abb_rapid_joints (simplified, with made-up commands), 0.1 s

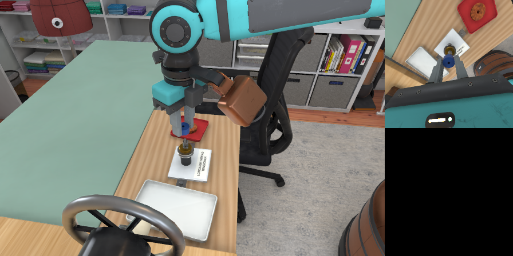R joints -28 28 72 0 80 -139, 827 410 877, 0 0 -100, -22 -98 0, 27. Camera 587 770 1242, 39 -65 -65, -87 -50 -2
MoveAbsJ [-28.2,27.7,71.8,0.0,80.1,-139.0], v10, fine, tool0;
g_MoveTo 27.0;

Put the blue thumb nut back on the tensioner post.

MoveAbsJ [-28.1,27.6,73.2,0.0,78.9,-159.5], v80, fine, tool0;
g_MoveTo 0.8;
